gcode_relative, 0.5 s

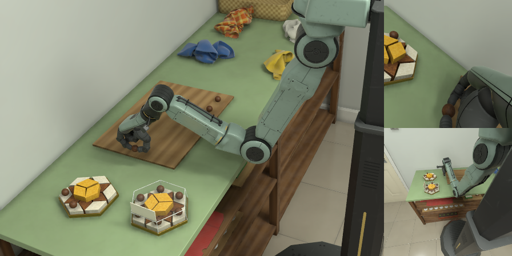R 664 114 854, -1 0 -100, 100 -3 -1, 10, tips 23 35 129, 24 75 130, 8 53 81, -13 50 71. Base. Camera -228 1336 1996, 39 -72 -58, -90 -42 -8

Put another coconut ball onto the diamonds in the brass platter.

G91 G1 X52.3 Y94.9 Z-4.4 A0.1 B-0.1 C-1.4 S6.7
